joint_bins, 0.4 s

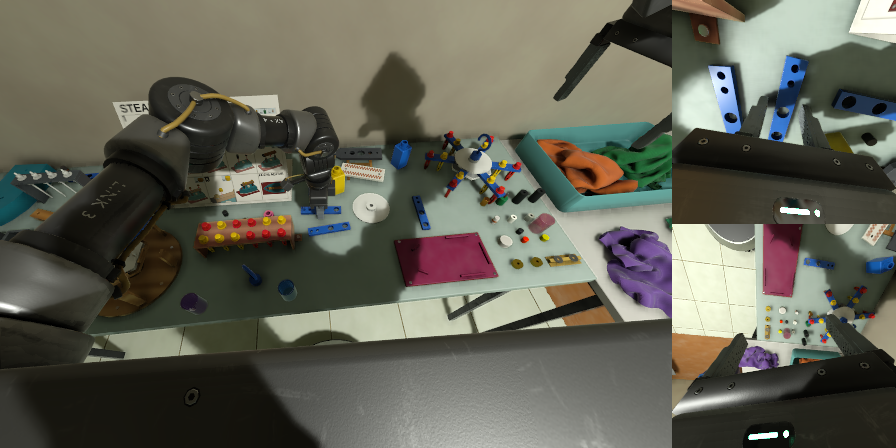R joints 160 45 -140 113 -82 43 -152, 410 -401 1241, 0 0 -100, 93 37 0, 110. L joints 88 -8 -122 61 -61 13 71, 569 11 834, 0 0 -100, 100 -5 0, 44. Torso joints 766. Base. Camera 120 -5 1448, 54 -4 -84, -7 -100 0

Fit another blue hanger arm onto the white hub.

128 128 128 128 128 128 128 255 128 128 128 128 128 128 128 35 128 128 128 128
